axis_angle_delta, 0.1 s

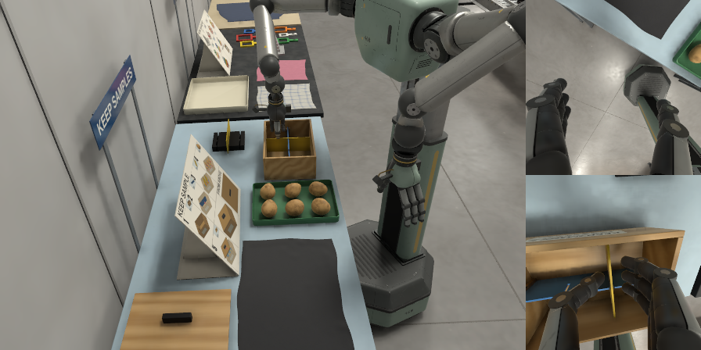R 396 -253 106, -7 -13 -99, -41 -90 15, 24, tips 0 -22 145, 23 20 147, 0 20 146, -23 20 147. L 348 439 229, 0 0 -100, 0 -100 0, 126, tips 0 76 145, 23 -74 147, 0 -74 147, -23 -74 147. Base. Camera 1027 1154 1052, -29 -74 -60, -91 40 -5

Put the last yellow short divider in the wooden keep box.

right position: 0.4 -0.6 3.5; rotation: -0.03 0.01 -1.00 2.0; gripper: 2.4; thumb: 0.0 0.0 0.0; index: 0.0 0.0 0.0; middle: 0.0 0.0 0.0; ring: 0.0 0.0 0.0
left position: 0.0 0.0 0.0; rotation: 0.67 -0.75 0.01 0.1
base: 0.0 0.0 0.0
